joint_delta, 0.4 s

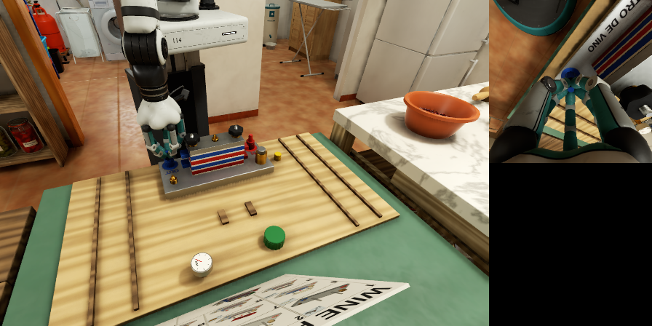R joints 34 33 131 0 16 -5, 372 -207 89, 0 0 -100, 88 -48 0, 11, tips 0 -13 148, 13 -4 147, 8 11 148, -8 11 148, -13 -4 148. Torso joints 754. Base. Camera 914 -370 481, -61 48 -63, 60 80 3

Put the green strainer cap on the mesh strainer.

R499466508498527512514t500492499i508497500m505507499r495507499l492497499
